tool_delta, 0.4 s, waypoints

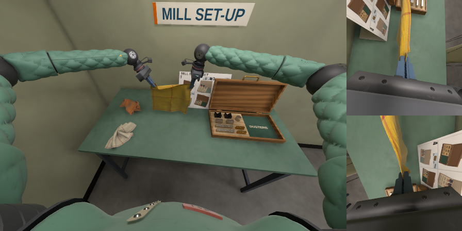R 120 437 663, -17 99 2, 6 -1 100, 2. L -132 439 677, 56 82 -12, -22 1 -97, 2. Base. Head 3 47. Camera 1588, 0 74 67, 100 0 0

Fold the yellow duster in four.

R495459525500501499498 L490541525499499499498 B500501500 E501499
